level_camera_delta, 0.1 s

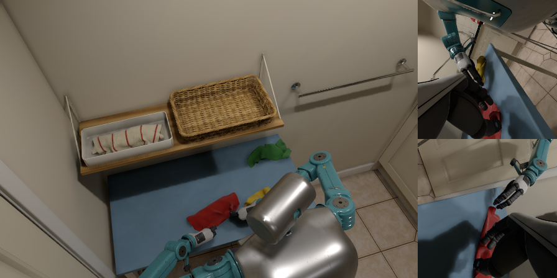R 96 1351 620, -28 83 47, -90 -7 -42, 30, tips 15 25 124, 21 69 125, 4 69 125. L -58 1350 516, 3 88 48, -91 23 -36, 30, tips 15 -25 124, 21 -69 125, 4 -69 125. Base. Camera 1386, -3 79 61, 100 3 0

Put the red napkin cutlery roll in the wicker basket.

R505492501494500496505t500497500i500503500m500503500 L496493495500501498506t500503500i500497500m500497500 B500500500
